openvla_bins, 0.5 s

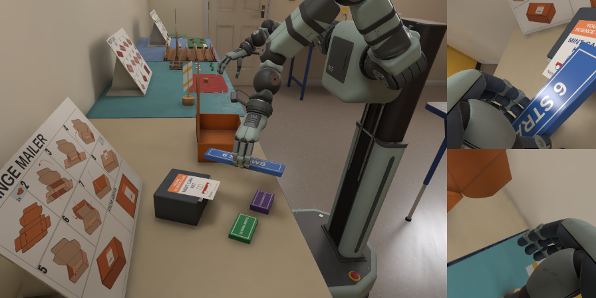R 25 -326 1255, -30 89 34, -83 -7 -56, 70, tips 12 -2 104, 18 80 105, 3 81 105, -11 81 103. L 46 25 720, -8 89 45, 39 -39 83, 34, tips 13 -14 104, 18 -61 106, 3 -61 106, -11 -61 102. Base. Camera 1318, 4 -87 -50

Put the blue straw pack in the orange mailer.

128 128 129 128 128 128 223 128 128 128 128 128 128 128 128 128 128 128 128 125 82 208 125 189 164 61 128 128 128 128 128 128 128 128 128 128 128 128 128 128 128
